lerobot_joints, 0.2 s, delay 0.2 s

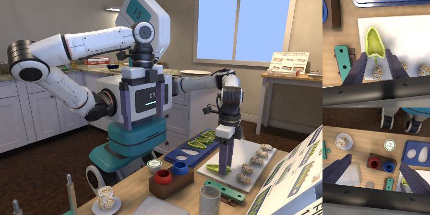R joints 152 48 -110 113 -43 100 -118, 310 -208 231, 0 0 -100, 0 100 0, 128. L joints 103 7 -97 73 -76 89 -107, 498 -4 40, 0 0 -100, -14 99 0, 49. Torso joints 206. Base. Camera 777 -646 466, -64 71 -29, 74 67 -1
{"right_j1.pos": 151.5, "right_j2.pos": 48.3, "right_j3.pos": -110.1, "right_j4.pos": 113.4, "right_j5.pos": -43.2, "right_j6.pos": 100.5, "right_j7.pos": -117.8, "right_grip.pos": 100, "left_j1.pos": 103.1, "left_j2.pos": 7.0, "left_j3.pos": -96.6, "left_j4.pos": 72.8, "left_j5.pos": -76.4, "left_j6.pos": 89.2, "left_j7.pos": -106.8, "left_grip.pos": 39, "t1.pos": 205.8, "forward.pos": 0.0, "left.pos": 0.0, "turn_left.pos": 0.0}

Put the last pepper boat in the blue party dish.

{"right_j1.pos": 151.5, "right_j2.pos": 48.3, "right_j3.pos": -110.1, "right_j4.pos": 113.4, "right_j5.pos": -43.2, "right_j6.pos": 100.5, "right_j7.pos": -117.8, "right_grip.pos": 100, "left_j1.pos": 107.3, "left_j2.pos": 11.3, "left_j3.pos": -93.5, "left_j4.pos": 81.5, "left_j5.pos": -73.3, "left_j6.pos": 92.5, "left_j7.pos": -102.3, "left_grip.pos": 36, "t1.pos": 205.8, "forward.pos": -0.1, "left.pos": 0.0, "turn_left.pos": 0.0}
